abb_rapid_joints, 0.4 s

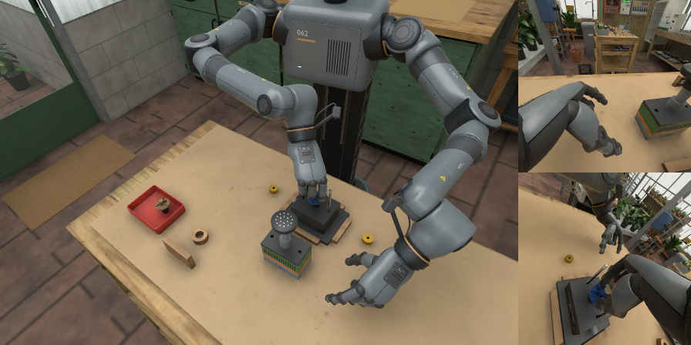R joints 87 30 -70 81 -111 61 -141, 558 154 971, 0 3 -100, 82 57 2, 9, tips 15 29 123, 25 64 125, 6 45 63, -13 42 57. L joints 45 56 -30 75 88 -57 25, 715 283 930, -6 -61 -79, -100 0 7, 51, tips 17 0 124, 28 -92 125, 6 -44 75, -13 -41 66. Torso joints 599. Base. Camera 1035 326 1575, -58 -39 -72, -48 87 -8
T_ROB_R: MoveAbsJ [87.3,29.8,-69.9,80.6,-110.6,60.9,-141.2], vmax, fine, tool0;
T_ROB_R: g_MoveTo 8.9;
T_ROB_R: Set_thumb [15.4,29.4,123.2];
T_ROB_R: Set_index [25.1,64.4,125.1];
T_ROB_R: Set_middle [5.6,45.1,63.1];
T_ROB_R: Set_ring [-13.5,41.9,56.9];
T_ROB_L: MoveAbsJ [45.2,56.2,-29.8,75.1,88.4,-56.9,25.3], vmax, fine, tool0;
T_ROB_L: g_MoveTo 51.4;
T_ROB_L: Set_thumb [16.9,0.0,123.8];
T_ROB_L: Set_index [27.7,-92.2,125.0];
T_ROB_L: Set_middle [5.6,-43.6,74.8];
T_ROB_L: Set_ring [-13.1,-40.6,66.4];
Set_torso [598.7];
Set_base [0.0,0.0,0.0];

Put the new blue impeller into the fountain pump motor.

T_ROB_R: MoveAbsJ [86.4,29.8,-70.3,80.9,-111.4,59.9,-140.7], vmax, fine, tool0;
T_ROB_R: g_MoveTo 0.0;
T_ROB_R: Set_thumb [17.5,40.8,120.0];
T_ROB_R: Set_index [24.0,53.0,121.4];
T_ROB_R: Set_middle [5.6,45.1,63.0];
T_ROB_R: Set_ring [-13.2,41.2,57.6];
T_ROB_L: g_MoveTo 51.6;
T_ROB_L: Set_thumb [17.1,0.8,123.7];
T_ROB_L: Set_index [27.7,-91.6,124.9];
T_ROB_L: Set_middle [5.6,-43.8,74.2];
T_ROB_L: Set_ring [-13.3,-40.7,66.2];
